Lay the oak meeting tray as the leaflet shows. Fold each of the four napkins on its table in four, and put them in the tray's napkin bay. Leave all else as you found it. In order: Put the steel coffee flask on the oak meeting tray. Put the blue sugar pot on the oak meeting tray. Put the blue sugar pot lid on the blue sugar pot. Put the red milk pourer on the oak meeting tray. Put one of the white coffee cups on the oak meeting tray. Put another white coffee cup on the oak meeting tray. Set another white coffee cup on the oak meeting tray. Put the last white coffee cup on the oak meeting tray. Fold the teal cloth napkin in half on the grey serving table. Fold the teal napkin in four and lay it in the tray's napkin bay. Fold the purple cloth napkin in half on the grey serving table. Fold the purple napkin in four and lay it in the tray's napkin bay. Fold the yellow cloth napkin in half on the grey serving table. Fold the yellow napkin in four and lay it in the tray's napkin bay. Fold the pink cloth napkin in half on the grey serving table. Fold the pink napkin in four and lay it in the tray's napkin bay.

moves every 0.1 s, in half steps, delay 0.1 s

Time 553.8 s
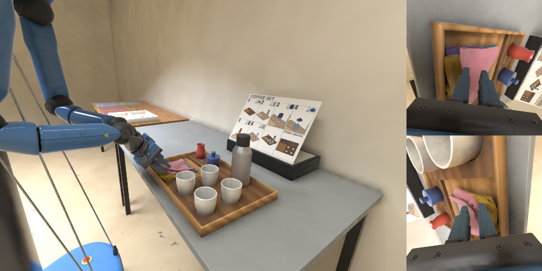C517 R466589423556574536438567459022e376528347 L454589446560573533563432537024e346533456

R486476491497500505506 L478474494497498507506
R490472492494500509500 L480470500492496512500
R492468493491500514508 L477462507488494521509
R495460497486500521500 L473456516485494526500
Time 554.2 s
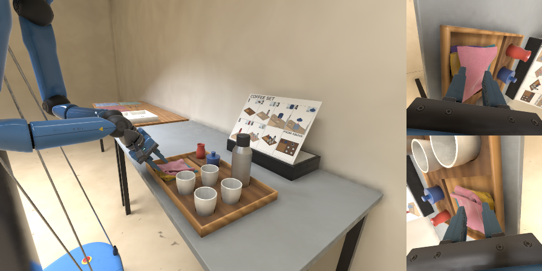C517 R463584421553578534435563458030e375527346 L450584445555577531566436540032e344533456

R499456496483500524508 L471452525484496528507
R510454498483500526500 L478452548484498528500
R522452499483500526507 L484452567485498526506
R535450501483500526500 L488454576487498523500
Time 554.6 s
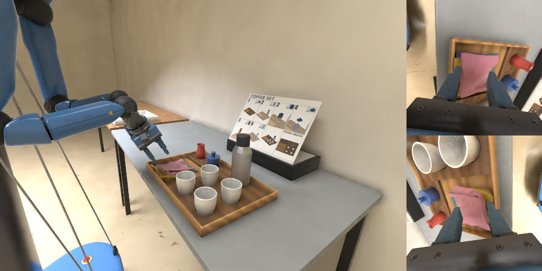C517 R463575420539589525426546452046e381530353 L444574451537590523576456548048e346533457

R541452501483502526505 L490458576486500521504
R539458502484502522500 L491464565490500519500
R531466502487500517500 L493472553493500516500
R520474500492500512500 L495478536494500511500
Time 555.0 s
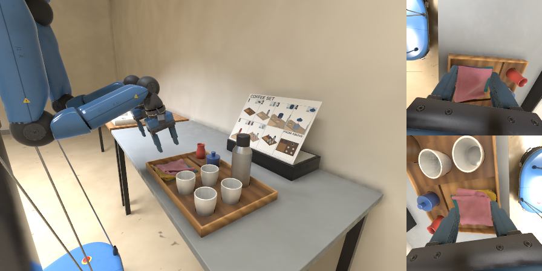C517 R472564420520597512418524447058e401533370 L442564468521597512582476552058e354532459

R512482497496500509500 L497484523495500507500
R506490499497500505500 L496492511
R502496500498500500503 L498496502500498500503
L498500500
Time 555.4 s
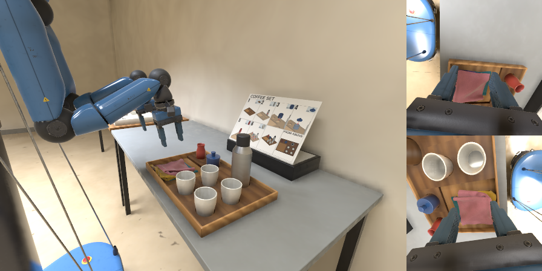C517 R475561420514599509417517447058e405532372 L441561473516598509583481552058e357531460

hold
L500500500
hold
hold
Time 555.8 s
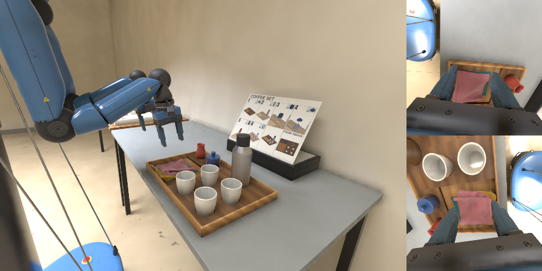C517 R475561420515598509417517447061e405532373 L441561473517598509583481553061e356531460

hold
B497499500
B488499500
B475500500
B462501500
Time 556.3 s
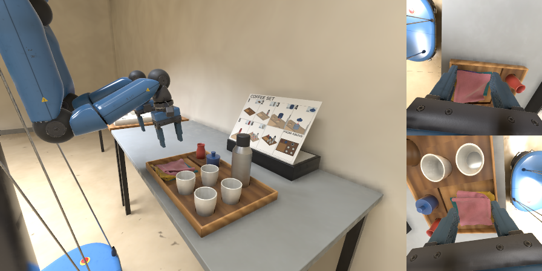C517 R473561419514599509417517447061e403532371 L439562471516598509583481553061e355531459

B452500500
R489492494 B445500500
B440500501
B438500501
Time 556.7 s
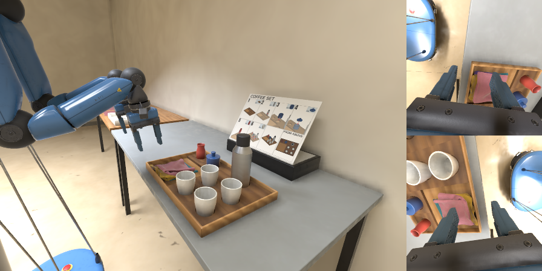C517 R453561406515598509417517447061e387532361 L419561459517598509583481553061e338531448

B439500500
B443500500
B449500500
B457500500
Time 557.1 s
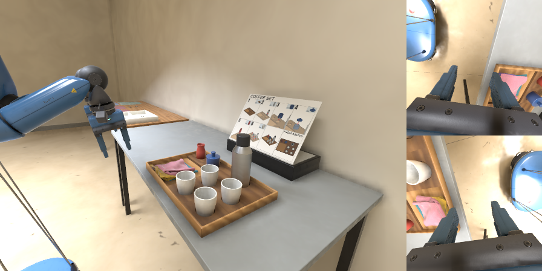C517 R431561392515598509417517446061e364532346 L397561445517598510582481553061e315531434

B467500500
B480500500
B492500500
hold
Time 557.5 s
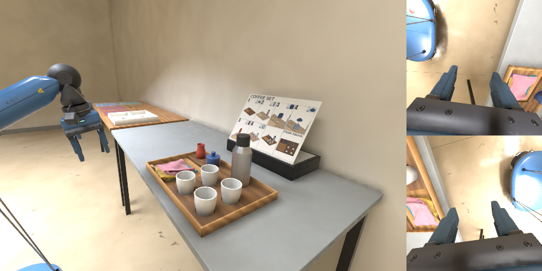C517 R419560385515598509417518447061e351532338 L385560437517598510582480553061e302531425

hold
hold
hold
hold
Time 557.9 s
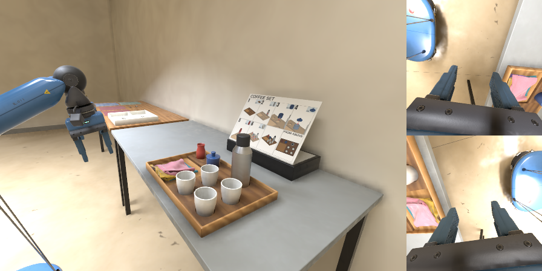C517 R421561386515599509417517446061e351532338 L387561439516598509583481553061e302531425

hold
hold
hold
hold
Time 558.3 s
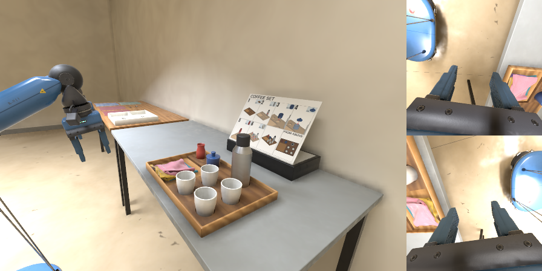C517 R420561385515598509417517446061e351532338 L386561438517598510582481553061e302531425

hold
hold
hold
hold
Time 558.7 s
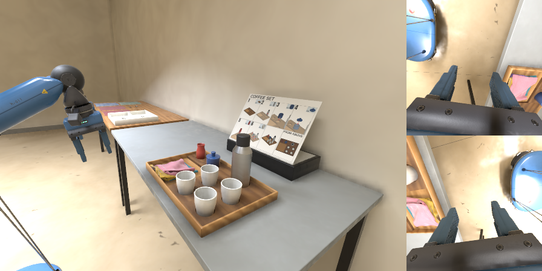C517 R420561386515598509417517446061e351532338 L386561438517598510582481553061e302531425

hold
hold
hold
hold
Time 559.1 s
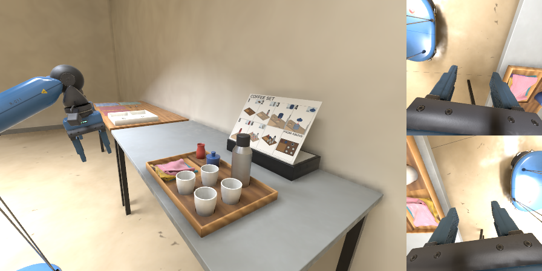C517 R420561386515598509417517446061e351532338 L387561438517598510582481553061e302531425

hold
hold
hold
hold
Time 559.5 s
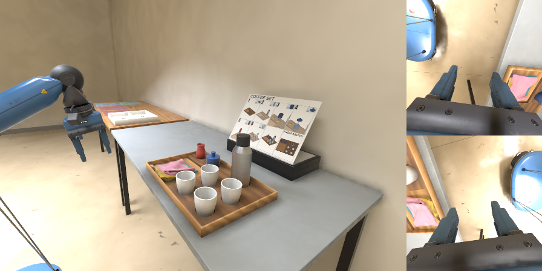C517 R420561386515598509417517446061e351532338 L386561438517598510582481553061e302531425

done
